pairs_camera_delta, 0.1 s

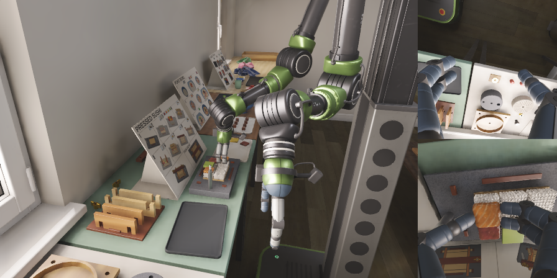R 60 84 1210, 0 91 41, -23 40 -89, 32, tips 0 -25 128, 12 24 130, -12 24 130. L 133 174 629, 0 91 41, -9 41 -91, 92, tips 0 55 145, 12 -54 147, -12 -54 146. Base. Camera 1428, 0 -91 -41

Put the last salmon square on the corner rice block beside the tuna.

R: position x=+0 y=+8 z=+3 grip=-15 thumb thumb_x=+0 thumb_y=+4 thumb_z=-2 index index_x=+0 index_y=-3 index_z=-2 middle middle_x=+0 middle_y=-3 middle_z=-2 | L: position x=+0 y=+0 z=+0 grip=+1 thumb thumb_x=+0 thumb_y=+0 thumb_z=+0 index index_x=+0 index_y=+0 index_z=+0 middle middle_x=+0 middle_y=+0 middle_z=+0 | base forward=+0 left=+0 turn_left=+0.0
